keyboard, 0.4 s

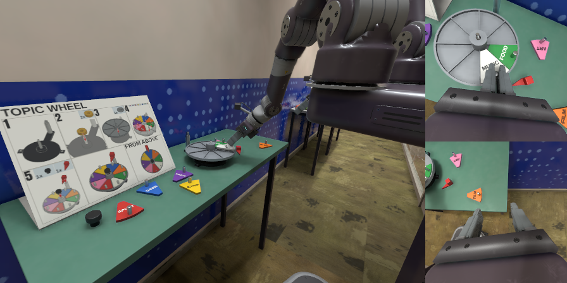R 439 175 1032, -55 78 28, 45 0 89, 62. L 89 280 825, -59 75 30, 45 0 89, 10. Base. Camera 361, 1 32 95, 100 -3 0

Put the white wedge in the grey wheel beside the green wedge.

L> f8 z30
